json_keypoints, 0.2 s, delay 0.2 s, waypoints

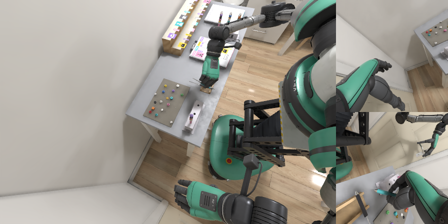R 376 -101 911, 28 15 -95, -27 96 7, 0, tips 15 36 124, 16 56 125, 7 45 63, -10 42 56, -22 41 51. L 356 347 1017, 0 0 -100, -100 0 0, 96, tips 15 12 123, 21 -106 124, 4 -106 125, -13 -107 122, -28 -104 102. Base. Camera 405 320 1537, 17 -36 -92, -97 -22 -10
{"right": {"points": [341.9, -119.4, 1025.1, 378.6, -110.9, 910.7, 373.2, -91.7, 912.2], "thumb": [15.1, 35.6, 123.7], "index": [16.0, 56.1, 125.4], "middle": [6.8, 44.9, 62.6], "ring": [-10.0, 42.2, 56.1], "little": [-21.8, 41.5, 51.1]}, "left": {"points": [355.6, 347.0, 1136.7, 297.6, 347.0, 1016.7, 413.6, 347.0, 1016.6], "thumb": [15.0, 12.0, 123.1], "index": [21.1, -105.7, 124.2], "middle": [4.0, -106.2, 125.3], "ring": [-12.6, -106.9, 121.5], "little": [-28.2, -104.4, 102.2]}, "base": [0.0, 0.0, 0.000]}

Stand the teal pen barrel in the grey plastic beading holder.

{"right": {"points": [330.2, -106.7, 1023.1, 386.6, -76.2, 921.1, 377.1, -57.7, 923.6], "thumb": [16.0, 43.5, 121.1], "index": [17.1, 48.3, 122.8], "middle": [6.8, 44.3, 63.1], "ring": [-10.5, 41.7, 56.6], "little": [-21.1, 40.5, 51.8]}, "left": {"points": [355.5, 347.1, 1136.2, 297.5, 347.1, 1016.2, 413.5, 347.1, 1016.1]}, "base": [-0.5, -0.4, 0.000]}
